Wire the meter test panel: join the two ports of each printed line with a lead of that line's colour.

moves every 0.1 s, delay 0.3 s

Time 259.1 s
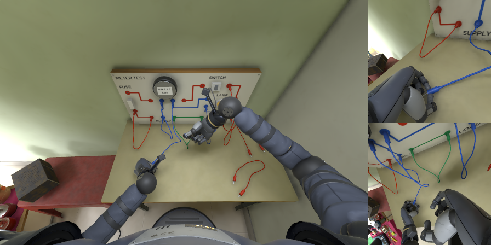C551 R499621325418540460520587546017t517524607i517569607m507543575r490540566l478540559e596605287 L457675317522593530581500441001t518466606i519444607m507457572r490460564l479460557e417629224 E500552

R499500499 L501488500500502500500t500497499i501505498m500500497r500500497l500500498
L502480501500506500500t500498499i501504498m500500497l500500498e489497505
L503473502500510500500m500500497r500499498l500500498e484495508
R500500500 L506471502500512500500m500499498l500499499e483494509
L508473502500514500500r500498499
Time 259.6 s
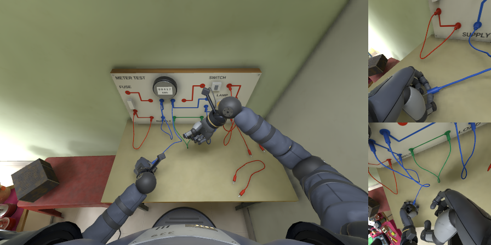C551 R499621325418540460520587546017t517524607i517569607m507543575r490540566l478540559e596604287 L457674317522593530580500440001t518466606i519444608m507457568r490460560l479459555e416629224 E500552

L511475502500517500500
L513477502500518500500
L513478503500518500500
L513479503499518499500
L513479503499518499500
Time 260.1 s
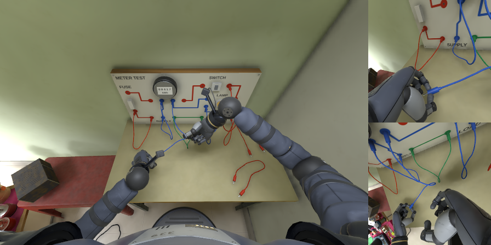C551 R499621325418540460520587546017t517524607i517569607m507543575r490540566l478540559e596605287 L461660318528593525566501425001t518466607i519444608m507456565r490459558l478459552e408626229 E500552

L513479503500518500500
L513481503500518500500e485490522
L512483503500518500500e485489523
L512484503500518499500t500497498
L512485503500518499500
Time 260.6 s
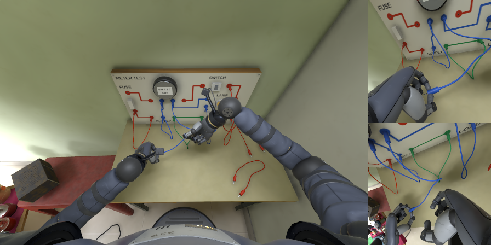C551 R499621325418540460520587546017t517524607i517569607m507543575r490540566l478540559e596605287 L468648319534593513537500407001t518466607i519444608m507456565r490458558l478459552e400622238 E500552

R499500500 L512486503500517500500
R497501499 L512487502500517500500
R493503498 L512487502500518499500
R488505497 L512487503500518499500
R484506496 L511488503500517500500
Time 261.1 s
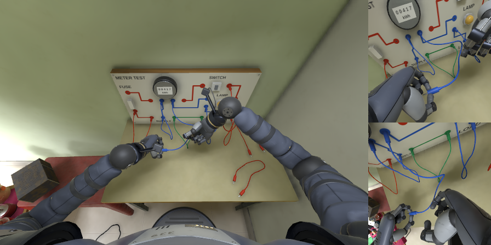C551 R499621325418540460520587546017t517524607i517569607m507543575r490540566l478540559e596605287 L476638320537593500500500400001t518466607i519444608m507456565r490458558l478459552e394616250 E500552

R483506496 L511488503500517500500
R487505496 L509490502499514500500
R491503497 L507493501499509500500
R495501499 L504496500500505499500
L501498500
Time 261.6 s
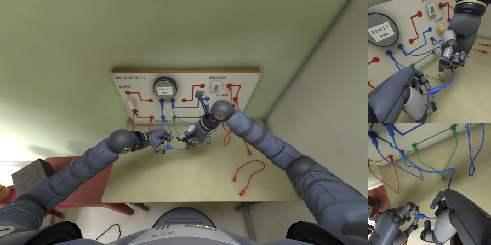C551 R492624323418540460520587546017t517524607i517569607m507543575r490540566l478540559e591607288 L482632321535593488468500405001t518466607i519444608m507456565r490458558l478459552e392611262 E500552

R500500499
hold
R500500500
Rt500503500i500498500
R498502498499500500500t500505500i500495500
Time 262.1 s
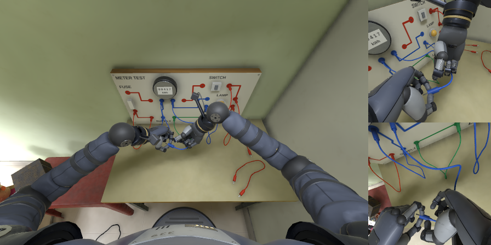C551 R490624322418540460520587546017t517524607i517569607m507543575r490540566l478540559e590608288 L484629321534593484459500409001t518466607i519444608m507456565r490458558l478459552e392610265 E500552

R495504496499501499500
R492506493499501499500i500495500
R491508490498501500500t500502500i500495500
R493507490499501500500i500495500
R495504492t500502500i500495500
R498502495t500503500i500495500
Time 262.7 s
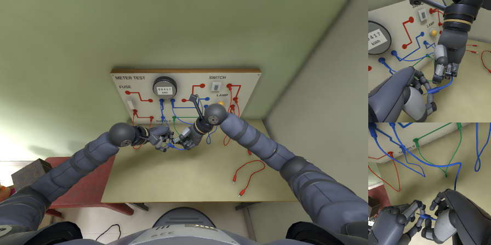C551 R488626321418540460521587544010t517529607i518564608m507543575r490540566l478540559e588609288 L484629321534593485459500409001t518466607i519444608m507456565r490458558l478459552e392610265 E500552

R499501498t500504500i500495500
Rt500504500i500501500
Rt500501500i500499500
Rt501502498i501496498m500500499
Rt501504497i501492497m500500497r500500497l501500498
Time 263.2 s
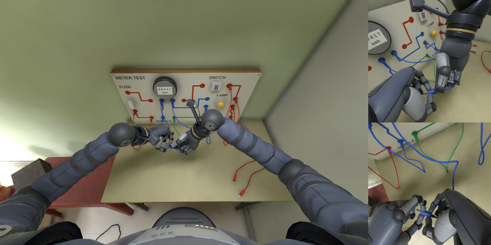C551 R486628317417540461522587543003t517533607i518558608m507543575r490540566l478540559e587610287 L484629321534593485459500409001t517466606i519444608m507456565r490458558l478459552e392610265 E500552

Rt501507496i502491496 Li500503498
Ri502491496m500500497r500500497l501500497 Lt500499499i500501499
Rt501507497m500500497r500500497 Lt500501500i500499500
Rm500500497r500500497l500500498 Lt500502500i500498500
Rt501507497m500500497r500500497l500500498 Lt500504502i500497500
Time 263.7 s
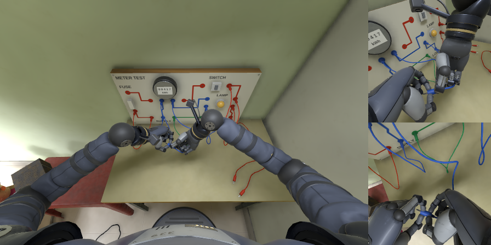C551 R486628317417540461522587543001t518534606i519557608m507544572r490540564l479540558e587610287 L484629321534593485459500409001t517466606i519444608m507456565r490458558l478459552e392610265 E500552

Ri501491495m500500497r500500497l500500498 Lt500505501i500496500
Lt500510500i499489499m500501504r500500502l500501502
Rt501508496m500500497r500501497l500501498 Lt500507500i499491499m500500506l500502504
Lt500503499m500501507r500502506l500500503
Rm500500497l500501498 Lm500500505r500501505l500500503
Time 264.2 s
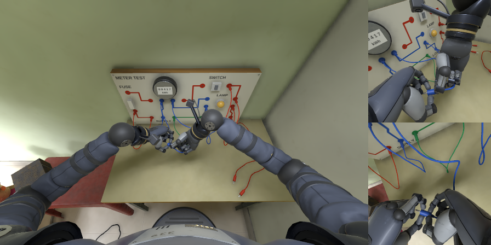C551 R485628317417540461522587543001t518534606i520556608m507544568r490540560l479540555e587611287 L484629321534593485459500409007t517470607i518440608m507456565r490458558l478459552e392610265 E500552

Lm500500503r500501505l500500502
Rm500501498r499501499l500501498 L499497500t500499500m500500502
L497494501l500500501
L492490504r500500501l500500501
Rr500502499 L487486506500499499500l501501502
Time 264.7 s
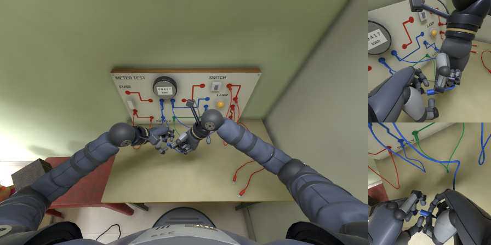C551 R485628317417540461522587543001t518534606i520556608m507544564r490541557l478541552e587611287 L484629321534593485459500409017t517476606i517431607m507457573r490460564l478460557e392610265 E500552

R503500500500502499500 L480486506501496496500
R507499501501504498500 L473490507503494493500
R513496502502508496500 L468495507504491490500
R519495504504513493500 L465499507505489488500
R520494508504515492500 L463502507505488487500
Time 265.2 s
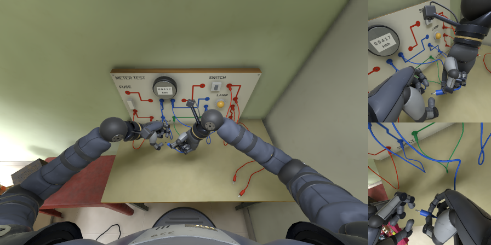C551 R486628317417541462523587543001t518534606i520556608m507545563r490543556l478542551e587610286 L478624324537592486462502408016t517475606i517431607m507457574r490460566l479461559e387606264 E500552

R518493512504516492500 L463503508506487487500
R516492516505516491500 L465506508507487487500
R515492517505516491500 L468509508507488488500
R515493517504516492500e498492510 L476508506505491491500
R515493517504517492500 L485506503503494495500
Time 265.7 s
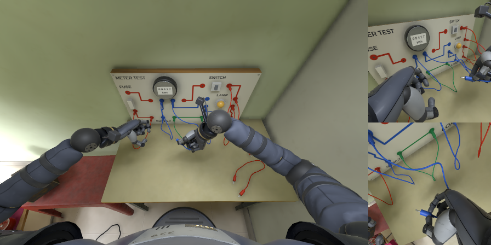C551 R495626322416552484542581541001t518534606i520556608m507545563r490543556l478542550e592608286 L460623328557582504483517403016t517475606i517431607m507457574r490460566l479461560e374596243 E500552

R516493518505517491500 L493504502501497497500
R516493518505516491500 L498502501
R519495522504516491500 L500501500500499500500
R522498526504516491500
R524499529505516492500
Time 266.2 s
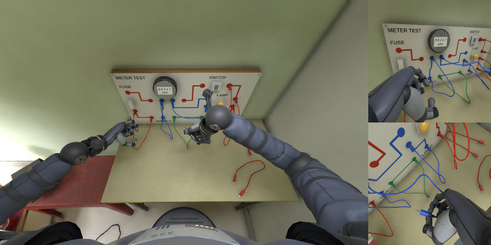C551 R503623332424564511564570532001t518534606i520556608m507545563r490543556l478542550e590605291 L449626331566572519500526403016t517475606i517431607m507457574r490460566l479461560e372592232 E500552

R526500531505517492500
R526501533504517491500e498490510
R525502534504516491500
R521502535504513493500
R517503535503510495500
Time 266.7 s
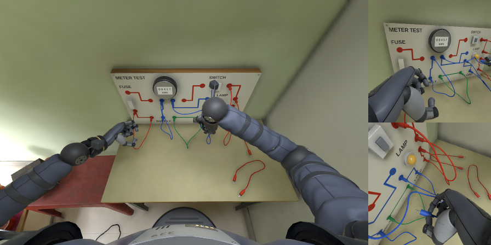C551 R516621348445573540583555513001t518534606i520556608m507545563r490543556l478542550e588602295 L449626332567572520501526403016t517475606i517431607m507457574r490460566l479461560e372593232 E500552

R511502533502506497500
R507502530501503498500
R504501523501502499500e494492508
R502500515
R501499507
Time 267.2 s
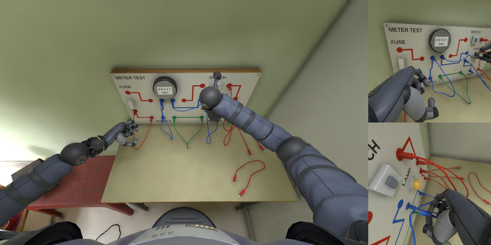C551 R527623368464576554589545497001t518534606i520556608m507545563r490543556l478542550e584597300 L449626332567572520501526403016t517475606i517431607m507457574r490460566l479461560e373594232 E500552

hold
hold
R500501501498498500500
R500502503495496500500
R500501505494496500500
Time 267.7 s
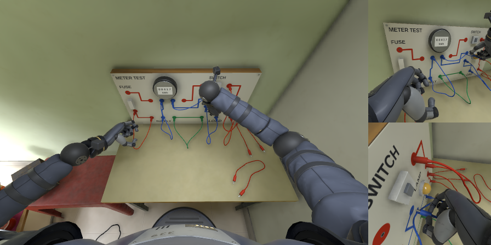C551 R529623375466576556590544496001t518534606i520556608m507545563r490543556l478542550e582595303 L449626332567572520501526403016t517475606i517431607m507457574r490460566l479461560e373594232 E500552

R500500507495497500500
R500500507497498500500
R500500506
R500499504
R501498504
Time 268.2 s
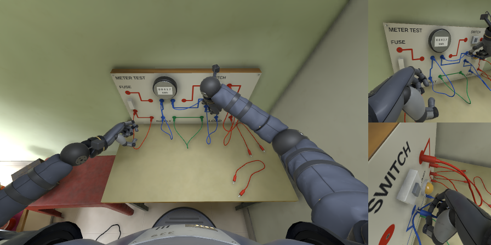C551 R528624377463580548590544497001t518534606i520556608m507545563r490543556l478542550e581593304 L449626332567572520501526403016t517475606i517431607m507457574r490460566l479461560e373594232 E500552

hold
hold
R500500502 L500500501
hold
Rt501510496i501489494l500500501
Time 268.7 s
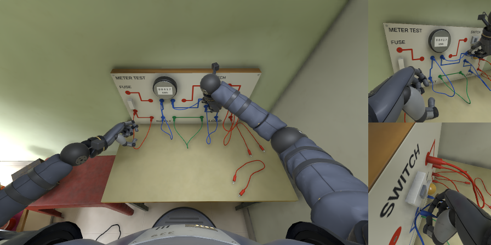C551 R529624379463580547590543497001t517535606i519556608m507545563r490543556l478542550e580593305 L449626332567572520501526403016t517475606i517431607m507457574r490460566l479461560e373594232 E500552

R500500503t502515492i502484490m500500501r500500501
R500500505t503517490i504483488
R500499506t503518490
R500499506i504482488m500500499r500500499
R500499507
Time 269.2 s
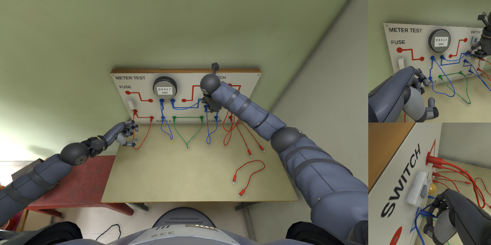C551 R529624379463580547590543497001t516535606i519556608m507545563r490543556l478542551e580593305 L449626332567572520501526403016t517475606i517431607m507457574r490460566l479461560e373594232 E500552

R500499508
R500499508
R500499509
hold
hold
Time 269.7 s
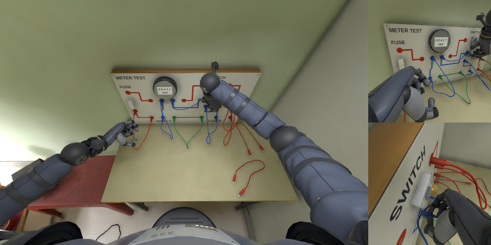C551 R529624382463580547590543497000t515535606i518556608m507545562r490543556l478542551e579592307 L449626332567572520501526403016t517475606i517431607m507457574r490460566l479461560e372594233 E500552

hold
hold
R500500501
R500500499
R500500499
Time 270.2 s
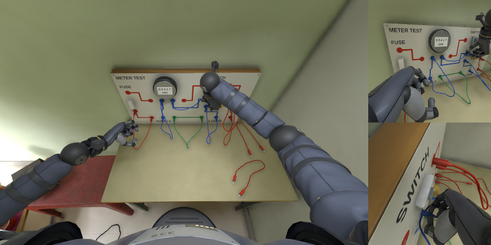C551 R529624382463580547590543497000t515535606i518556608m507545562r490543556l478542551e579592307 L449626332567572520501526403016t517475606i517431607m507457574r490460566l479461560e372594232 E500552

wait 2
Rt503515492i503485490m500500501r500500501
Rt502506496i501495495m500499505r500499504l501498502
Rt501496499i499508499m500499509r500497508l501498506
Rt500491501i498513499m499500508r500498505l501498507
Rt500490502i498513500m499500506
